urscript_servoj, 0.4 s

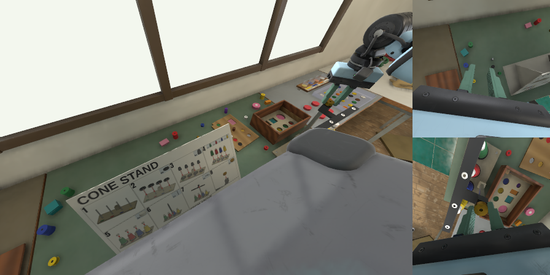R joints 101 104 -69 97 -87 100 -135, 294 -649 1061, 1 -1 -100, 79 61 1, 27. L joints 136 86 -92 130 -84 78 20, 416 347 1124, 46 -21 -86, -43 -90 0, 26. Torso joints 452. Base. Head -30 50. Camera 153 -38 1362, 56 -32 -77, -50 -87 0
servoj([1.7611, 1.8232, -1.2020, 1.6859, -1.5098, 1.7448, -2.3509]) # right
rq_move(193) # right
servoj([2.3773, 1.5028, -1.6115, 2.2670, -1.4745, 1.3537, 0.3568]) # left
rq_move(194) # left
set_torso([0.452])
set_base([0.000, 0.000, 0.0000])
set_head([-0.5251, 0.8736])

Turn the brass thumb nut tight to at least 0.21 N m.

servoj([1.7472, 1.8247, -1.1935, 1.6830, -1.5034, 1.7393, -1.4845]) # right
rq_move(254) # right
